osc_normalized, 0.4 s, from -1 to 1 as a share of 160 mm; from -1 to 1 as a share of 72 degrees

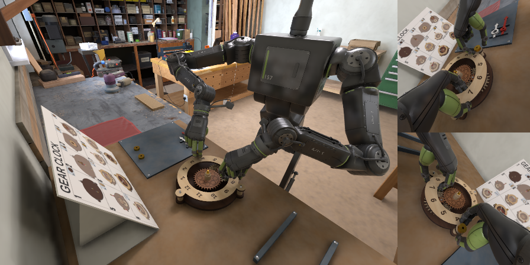R 453 -119 908, -1 -1 -100, 90 43 -1, 30, tips 15 25 124, 24 70 125, 7 70 125, -10 41 64, -22 40 57. L 466 47 895, 2 -1 -100, -63 78 -2, 26, tips 15 -27 124, 23 -67 125, 6 -68 125, -10 -43 56, -22 -42 51. Base. Camera 886 252 1362, -63 -55 -54, -67 75 2

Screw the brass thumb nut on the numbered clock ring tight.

[0.000, -0.010, -0.001, 0.002, -0.002, 0.438, 0.38, 0.000, 0.000, 0.000, 0.000, 0.000, 0.000, 0.000, 0.000, 0.000, 0.000, -0.005, 0.008, -0.001, 0.000, 0.007, 0.000, 0.000, 0.000, 0.000, 0.000, 0.000, 0.78, 0.000, 0.000, 0.000, 0.000, 0.000, 0.000, 0.000, 0.000, 0.000, 0.000, 0.000, 0.000, 0.000, 0.000, 0.000, 0.000, 0.000, 0.000]
